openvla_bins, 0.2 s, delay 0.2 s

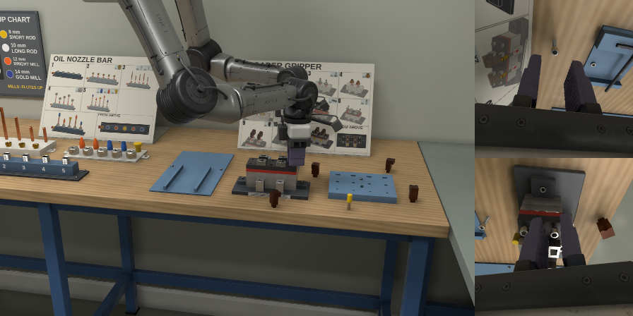R 151 3 1332, 0 94 35, 7 35 -93, 18. L 164 -74 1598, 0 93 36, -19 35 -92, 30. Base. Camera 573, 0 -93 -36

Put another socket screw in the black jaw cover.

148 115 126 128 84 111 76 128 139 132 128 128 128 81 128 128 128
